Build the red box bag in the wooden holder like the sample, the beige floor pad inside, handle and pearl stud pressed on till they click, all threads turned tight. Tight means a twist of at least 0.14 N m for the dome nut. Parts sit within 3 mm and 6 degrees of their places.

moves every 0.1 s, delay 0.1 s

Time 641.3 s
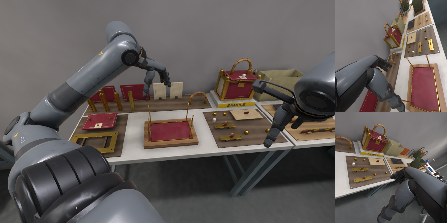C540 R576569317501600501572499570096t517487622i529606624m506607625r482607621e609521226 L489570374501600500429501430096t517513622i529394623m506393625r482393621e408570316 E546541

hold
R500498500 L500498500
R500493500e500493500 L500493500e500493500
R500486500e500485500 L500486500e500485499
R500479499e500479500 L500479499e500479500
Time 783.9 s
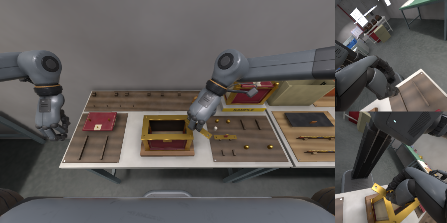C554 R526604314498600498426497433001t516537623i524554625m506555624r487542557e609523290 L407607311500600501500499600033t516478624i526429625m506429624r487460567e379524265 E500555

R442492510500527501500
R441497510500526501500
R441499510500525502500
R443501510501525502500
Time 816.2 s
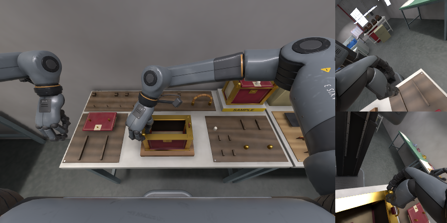C554 R478616311501600501427502432011t516534623i525561625m506561624r486542556e573544316 L407607311500600501500499600033t516478624i526429625m506429624r487460567e379524265 E500555

R500501501500548501500
R500501501500539501500
R500501501500531501500
R499501500500528501500t502516495i499490496m500492497
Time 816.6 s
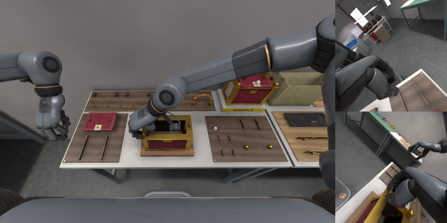C554 R478616311500600501401500489011t517534623i525561625m506561624r486542556e579530313 L407607311500600501500499600033t516478624i526429625m506429624r487460567e379524265 E500555

R499501498499526500500
R499500499499525500500
R500500501500524500500
R501500502502516500500
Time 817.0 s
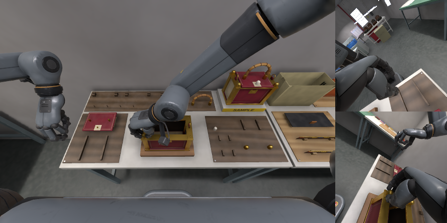C554 R478616310500600499404500527011t516533623i525560624m506561624r486542556e558502306 L408607311500600500500500600033t516478624i526429625m506429624r487460567e379524265 E500555

R501501502501507500500
hold
hold
hold
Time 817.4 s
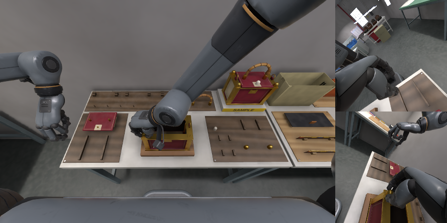C554 R478616310500600500407500537011t517533623i525560624m506561624r486542556e547494300 L407607311500600501500499600033t516478624i526429625m506429624r487460567e379524265 E500555

Rt502511497i500494498m500495498e504502501 L506500500500495500500t500496500i500503499m500503500
R501501501501499500500t500503500i500499500m500499500 L513499500500489500500t501493499i500505499m500502500r500500499
Rt500499500i500501500m500501500 L522498501500482500500t500498500i500502500r500501500
R501501501500500500500t500499500i500501500m500502500e504502503 L530497501500477500500t500496499i500502500m500502500r500500499
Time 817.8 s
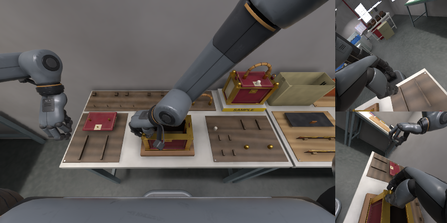C554 R478616310500600501407499536013t517532623i525561625m506561625r486542556e548494300 L411607311500600501489499599026t517474623i525432624m506431624r487460566e379524265 E500555

Rt500498500i500501500m500502500e507504504 L536497500500472500500t501490498i500505499m500505499r500500498
R500499500500499500500t500498500i500502500m500502500 L540496499500468500500t500501500i500499500m500501500r500499500
R500489500500499500500t500495500i500505500m500505500r500499502 L542496499500466500500i500498500r500500501
R502478500500500500500i501505500r500499505 L542496498500466499500m500498501
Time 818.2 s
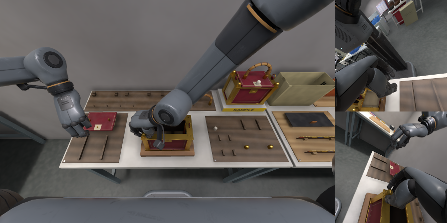C554 R478615310500600501407500536018t517530623i525564625m506564625r486542556e550495301 L427605310499600501448499586020t517470623i525434624m506433624r487460566e379524265 E500555

R509468501500499500500r500500506 L542496498500466499500
R519464504500496500500i500501500r500499506 L542496498501466499500
R535475508500491500500r500499505 L543496499501465499500
R550491512499488500500r500499504 L544496500500465499500
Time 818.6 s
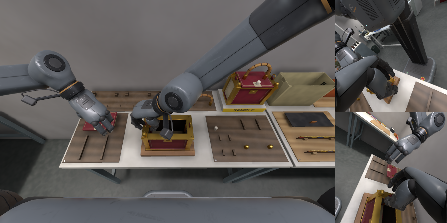C554 R484602312500600501405499532026t517526623i525568625m506568625r487541564e564491297 L445604310498600501413498550026t517474623i525432624m506432625r487460566e379525262 E500555

R558500515499487500500 L544496501500466499500
R559502516499486500500 L543496501500466499500e501495499
R555502514500487499500 L541497500501466500500
R549503511500488499500 L540498499501467500500
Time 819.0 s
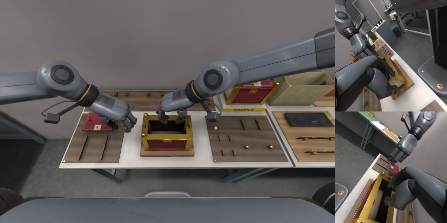C554 R507601318499600501401499513026t517526623i525568625m506568625r487540566e599509291 L463603310498600499400498501026t517474623i525432624m506432625r487460566e378524259 E500555

R537507508500490500500 L535505498501472499500
R525513507499493500500 L528513499501478498500
R514517505 L516518501501487499500
R507519503500499499500 L506519501500495499500
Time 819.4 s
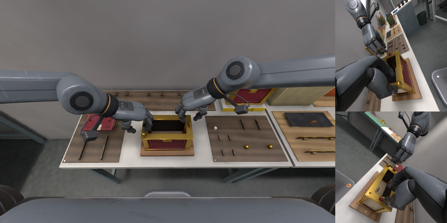C554 R521605321499600501400499500026t517526623i525568625m506568625r487540567e612519283 L476606310499600500407499464026t517474623i525432624m506432625r487460566e381520269 E500555

R502519501 L501512500
R499519499
R500518499
R501516500
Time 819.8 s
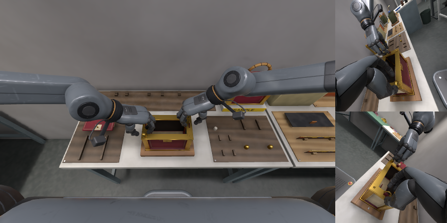C554 R523613322500600501400500500026t517526623i525568625m506568625r487540567e612522285 L477610310499600500407499462026t517474623i525432624m506432625r487460566e384520273 E500555

R500510500
hold
hold
hold
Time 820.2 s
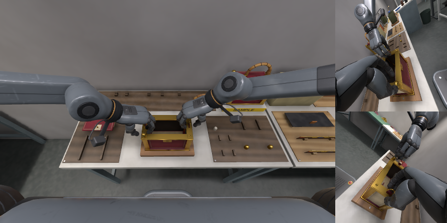C554 R523617322500600501400500500026t517526623i525568625m506568625r487540567e611525287 L477610310499600500407499462026t517474623i525432624m506432625r487460566e383520273 E500555

hold
R501500500500499500500t500502500i500497500m500497500 L500507500500499500500i500499500
Rt500505500i500495500m500495500 L500514501i500501500m500501500
Ri500495500m500495500 L500516501e506499512
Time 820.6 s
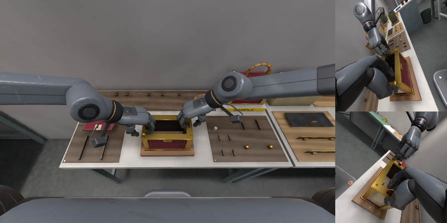C554 R523617322500600501400500499023t517527623i525567625m506566625r487540567e611525287 L477612310499600500408499462026t517474623i525432624m506432625r487460566e384521274 E500555

Rt500504500i499495500m500495500 L500514501
Rt500504500i499495500m500495500 L500508500
Rt500504500i499495500m500495500
Rt500504500i499494500m500495500
